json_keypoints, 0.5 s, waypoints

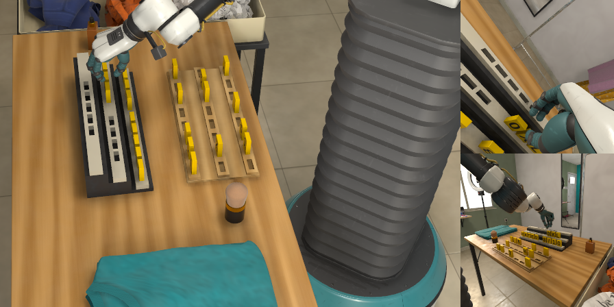R 396 -615 134, -15 -21 -97, 74 -67 3, 21, tips 15 29 125, 24 65 125, 7 65 126, -10 41 63, -22 40 57. Base. Camera 1541 267 1322, -64 -30 -71, -48 87 6
{"arm": {"points": [413.7, -590.6, 249.6, 380.5, -601.6, 133.0, 411.2, -629.1, 134.1], "thumb": [14.9, 28.6, 124.6], "index": [24.1, 65.0, 125.5], "middle": [6.7, 64.7, 125.8], "ring": [-10.2, 40.7, 63.1], "little": [-21.6, 40.2, 56.7]}, "base": [0.0, 0.0, 0.000]}

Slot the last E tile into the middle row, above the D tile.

{"arm": {"points": [357.0, -550.3, 245.7, 340.5, -582.4, 129.3, 381.9, -579.7, 130.1], "thumb": [14.7, 28.3, 124.6], "index": [24.0, 65.1, 125.5], "middle": [6.7, 64.8, 125.8], "ring": [-10.2, 40.4, 66.2], "little": [-21.7, 40.0, 59.0]}, "base": [0.0, 0.1, 0.000]}
